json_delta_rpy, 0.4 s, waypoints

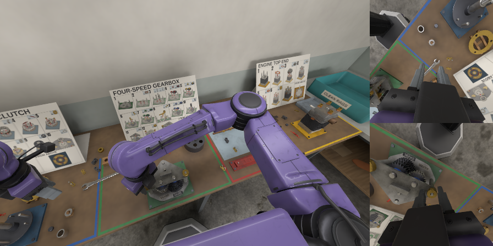R 307 74 121, -1 0 -100, -68 73 0, 33. L 353 366 162, 0 0 -100, 75 66 0, 34. Base. Camera 126 -19 633, 64 -16 -75, -24 -97 0

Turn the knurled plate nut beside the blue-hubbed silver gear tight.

{"right": {"position": {"x": 0.3, "y": 0.4, "z": 0.1}, "rotation": {"roll": -0.3, "pitch": -0.2, "yaw": -57.5}, "grip": 0.00}, "left": {"position": {"x": -0.4, "y": -0.2, "z": 0.2}, "rotation": {"roll": 0.1, "pitch": -0.1, "yaw": -0.7}}}
